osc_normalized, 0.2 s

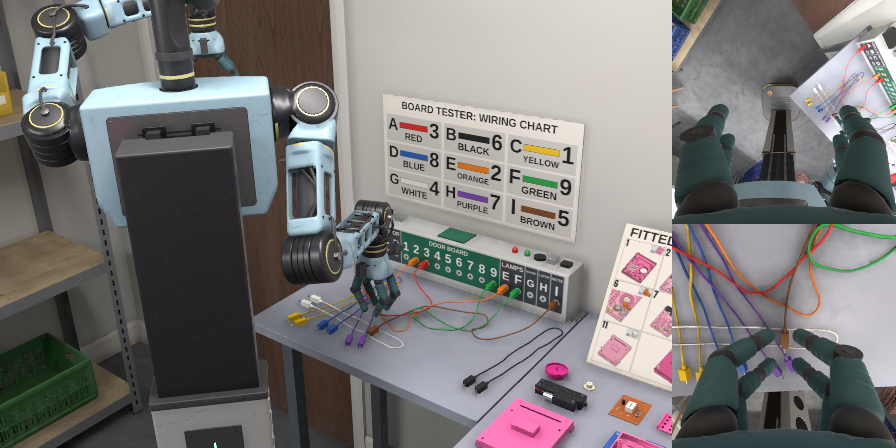R 175 -356 66, 0 0 -100, -77 -64 0, 18, tips 19 -17 131, 19 17 131, -19 17 131, -19 -17 131. L 410 -31 530, 0 0 -100, 0 -100 0, 112, tips 19 66 131, 19 -66 131, -19 -66 131, -19 66 131. Base. Camera -1314 -152 936, 91 -8 -40, -11 -99 -5

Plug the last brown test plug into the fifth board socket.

[0.013, -0.024, -0.140, -0.009, 0.001, -0.004, 0.68, 0.000, 0.000, 0.000, 0.000, 0.000, 0.000, 0.000, 0.000, 0.000, 0.000, 0.000, 0.000, 0.000, 0.000, 0.000, 0.000, 0.000, 0.000, -1.00, 0.000, 0.000, 0.000, 0.000, 0.000, 0.000, 0.000, 0.000, 0.000, 0.000, 0.000, 0.000, 0.000, 0.000, 0.000]
